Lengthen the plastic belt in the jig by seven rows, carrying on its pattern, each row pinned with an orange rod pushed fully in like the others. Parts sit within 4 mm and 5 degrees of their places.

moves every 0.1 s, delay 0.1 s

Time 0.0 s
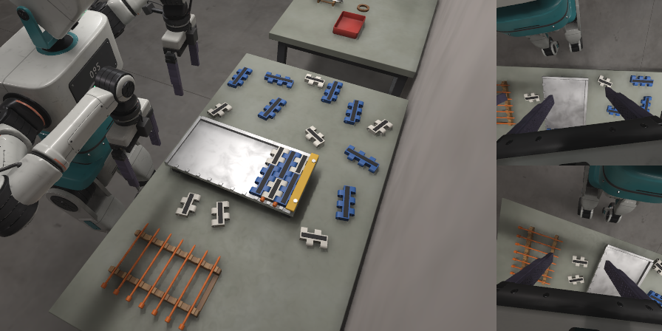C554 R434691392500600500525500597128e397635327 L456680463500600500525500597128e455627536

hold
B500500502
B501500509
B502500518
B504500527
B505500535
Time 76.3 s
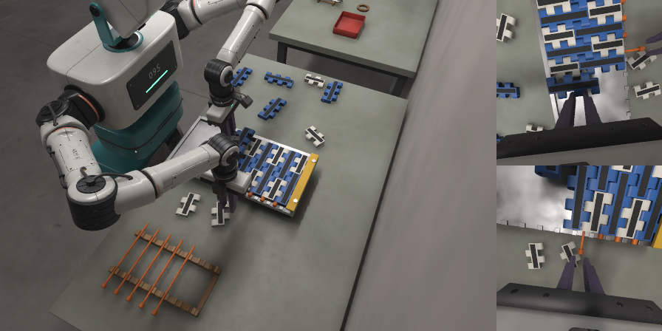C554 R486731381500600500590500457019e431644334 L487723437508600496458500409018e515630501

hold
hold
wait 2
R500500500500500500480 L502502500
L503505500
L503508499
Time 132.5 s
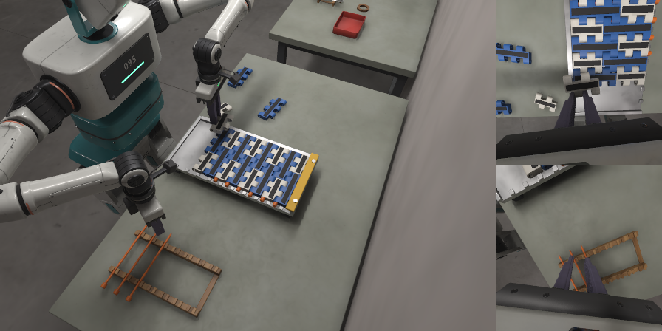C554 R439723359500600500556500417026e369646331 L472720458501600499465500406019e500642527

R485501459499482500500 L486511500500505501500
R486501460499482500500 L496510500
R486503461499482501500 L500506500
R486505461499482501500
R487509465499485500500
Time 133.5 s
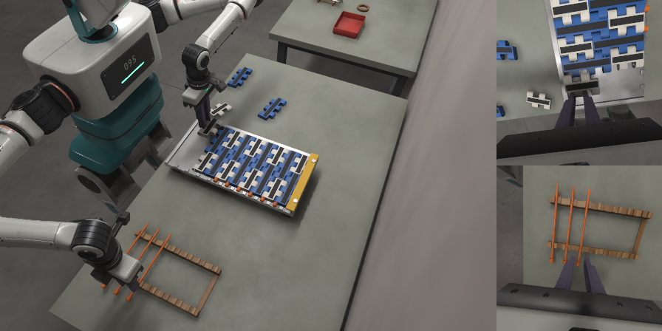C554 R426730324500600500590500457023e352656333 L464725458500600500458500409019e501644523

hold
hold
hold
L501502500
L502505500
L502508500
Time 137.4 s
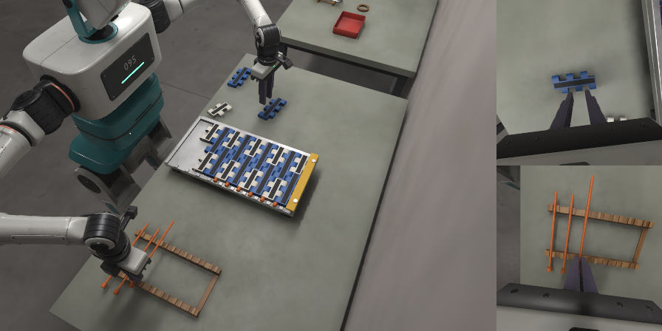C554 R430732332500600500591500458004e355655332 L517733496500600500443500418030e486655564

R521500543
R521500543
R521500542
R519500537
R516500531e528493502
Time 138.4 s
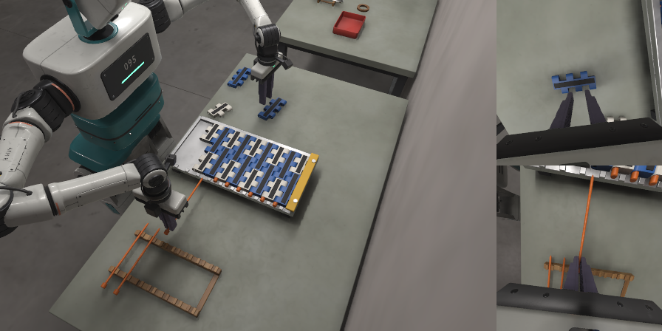C554 R447732367500600500591500457004e382647331 L517733496500600500443500418030e486655564

hold
hold
R500500501 L500508500
R501500503 L500516500
R503500507 L499520500
R505500510 L500520500
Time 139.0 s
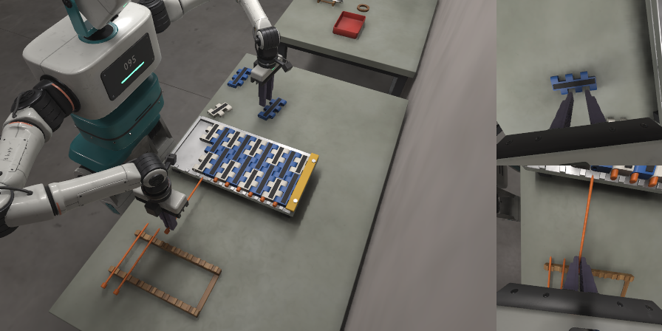C554 R447732367500600500591500457004e383647332 L517737496500600500443500418030e486656564

R505500511 L500516500
R505500509 L500511500
R503500506
L500501500
hold
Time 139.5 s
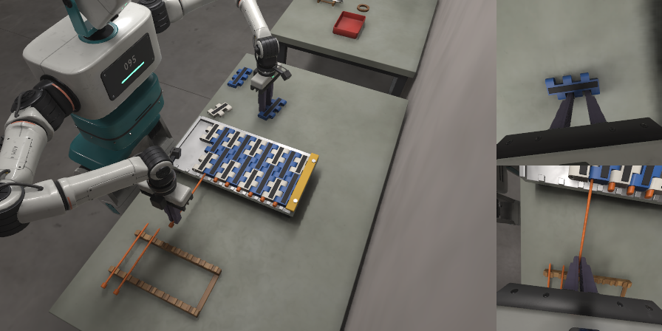C554 R449732372500600500591500457004e388646332 L517744496500600500443500418030e487658563

L500500500500500500471
hold
hold
hold
hold
hold
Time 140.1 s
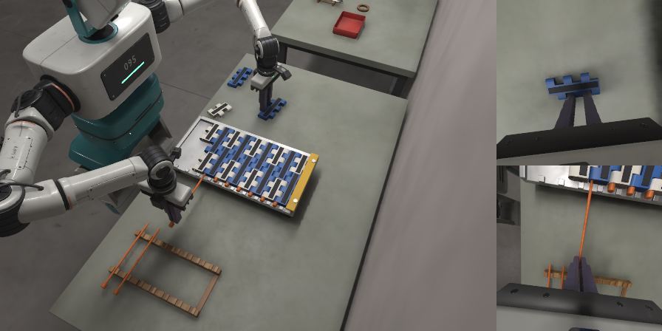C554 R449732372500600500591500458004e388646332 L517744496500600500443500418019e487658563

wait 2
R503500506
R506500513
R510500521
R513500526
R515500529
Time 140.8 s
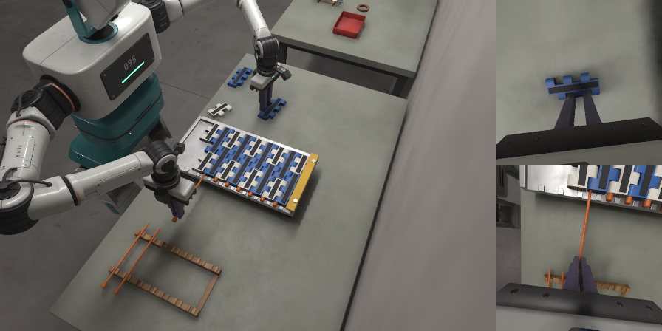C554 R452732378500600500591500458004e393646334 L517744496500600500443500418019e487658563

R515500530e530493513
R514500530e529494514
R514500530
R514500530
R514500528
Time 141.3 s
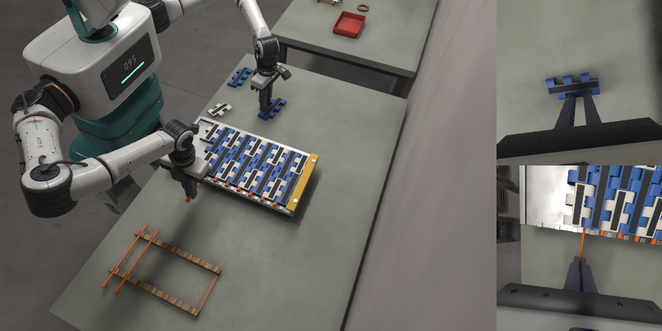C554 R459732394500600500591500457004e410644342 L517744496500600500443500418019e487658563

R512499522
R508500516500500499515
R503500508
R501500503
hold
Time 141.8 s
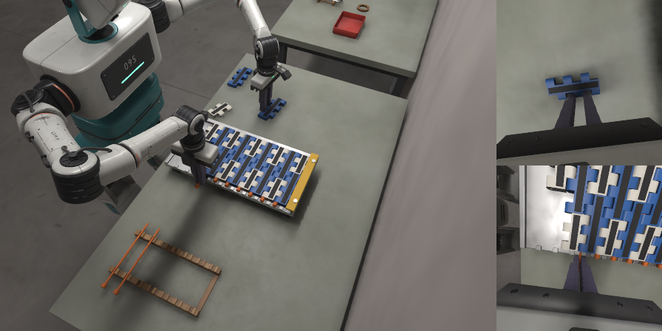C554 R464732405500600499591500458004e420644348 L517744496500600500443500418019e487658563

hold
hold
R499500499
R497500494
R495499489
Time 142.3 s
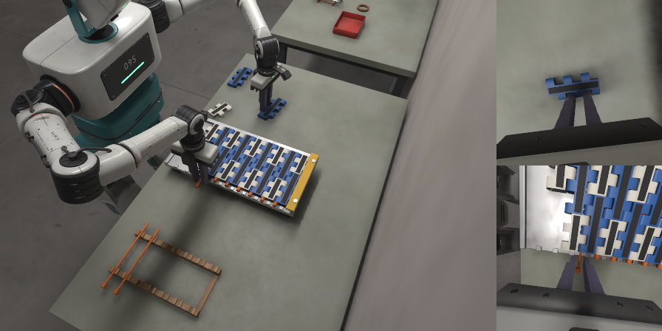C554 R464732405501600500591499458019e419644348 L517744496500600500443500418019e487658563

R492499483
R489499478
R490500481
R493500487
R497500493
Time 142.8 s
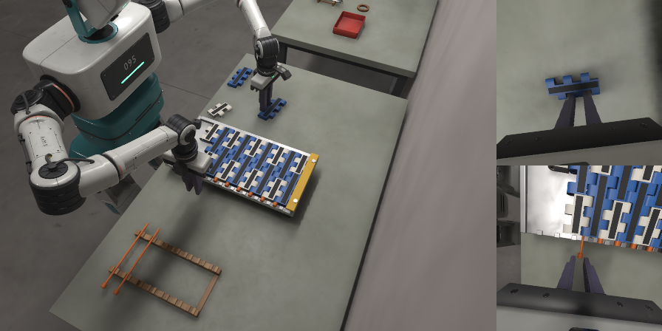C554 R460731395501600500591499458019e410644341 L517744496500600500443500418019e487658563

hold
hold
hold
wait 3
R501500499
hold
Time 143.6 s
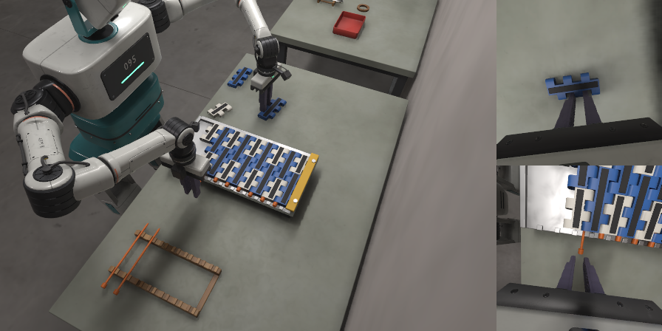C554 R459731394501600500591499458019e409644341 L517744496500600500443500418019e487658563

R500500500
hold
R500500500500500500480
hold
hold
hold
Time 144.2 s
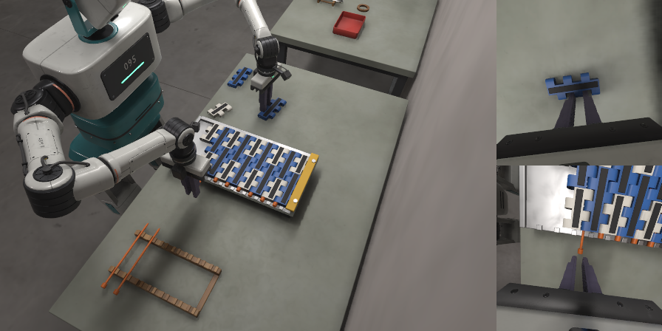C554 R460731394501600500591499458003e409644341 L517744496500600500443500418019e487658563

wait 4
R500500501 L500499500
R503500506e506497504 L499492499
R506500512e512496508 L498482498
R508499517e516497511 L493472493500499500500e500489500
R510499520 L486467486e502486496
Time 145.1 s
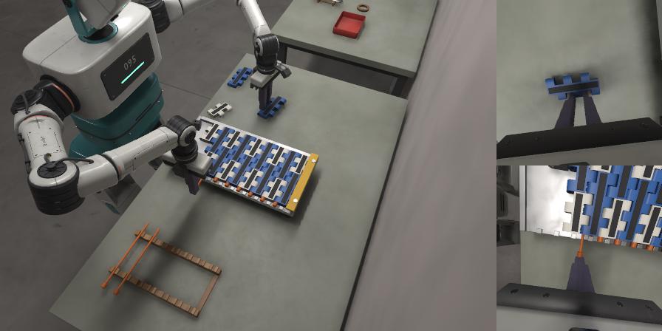C554 R461731397500600500591500457000e414643344 L516739495500600500444500417019e487655563

R509500518 L477471477500499500500
R507501514 L469479470500498500500
R504500509 L464486465500497500500
R502500504 L462492463500497501500
L461494462500498501500
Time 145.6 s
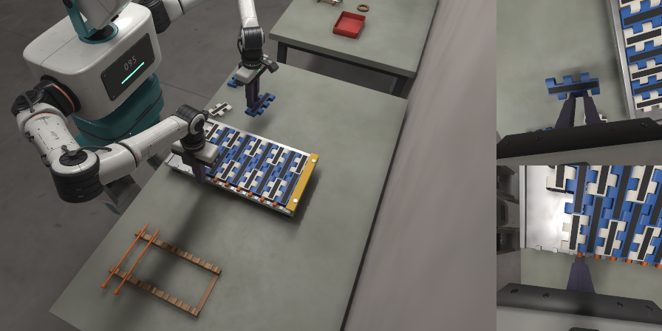C554 R465731405500600499591499458000e420643349 L503727482501600500447501415019e491651556

R500500499 L461494462500498501500e516488460
R496498494 L462494462499497500500
R493497488 L461494462499497500500
R491498484 L461494462499497501500
R490499482500500500510 L461494462500497501500
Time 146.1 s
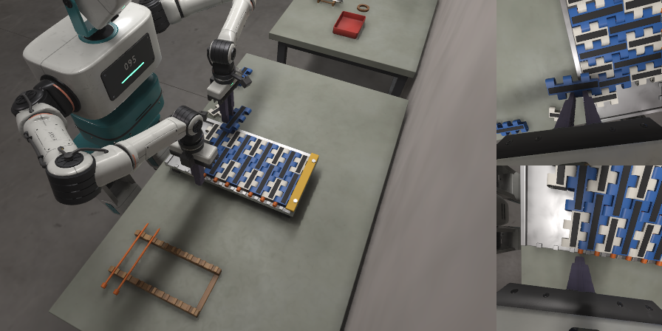C554 R464730403501600500591499458000e417643347 L481723461501600500451501413019e500645532

R485498475500500501507 L462494462e501489447
R478498467500500501508 L462494463499498500500
R474498461 L463495464499497500500
R473497458e452503481 L466498467499497500500
R472497457e449504484 L473504474
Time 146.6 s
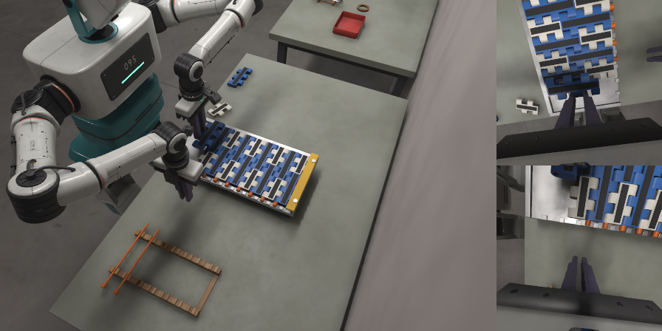C554 R454729387500600500591500458010e401644337 L460720440501600501455501411019e500640502

R472497457500500500506e447505488 L481509481499499501500
R472497457 L490511490
R472497457499500501503 L497510497
R472498457 L500506500
R473498457499500501503
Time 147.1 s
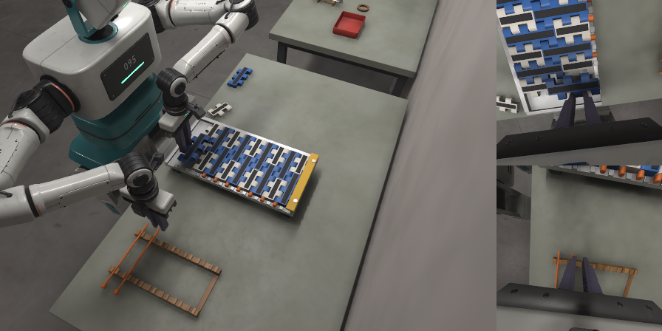C554 R439728363501600500591500458015e371648331 L451725431500600500457500410019e497642490

R473497457 L501500500
R473497457500501500503
R473499458
R475500461499500501500
R480503469
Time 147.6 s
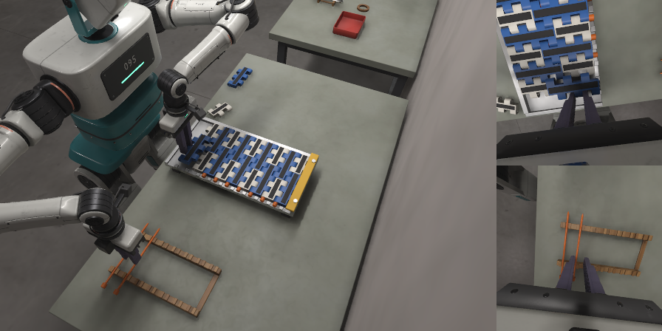C554 R424727339501600501590499457021e348657334 L452725431500600500457500410019e497642490

R486507478
R493508488
R498508496
R500505500
hold
